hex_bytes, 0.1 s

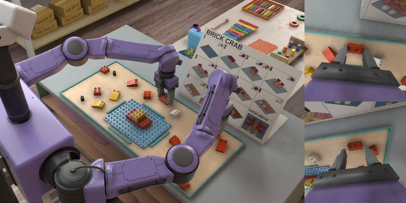R 232 947 880, 0 100 0, 73 0 -68, 54. L 57 977 1065, 0 100 0, 67 0 -74, 46. Base. Camera 1004, 0 68 73, 100 0 0

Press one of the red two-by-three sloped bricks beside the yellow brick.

8008008008008008006C17CF80F79380080078E9D0800800800
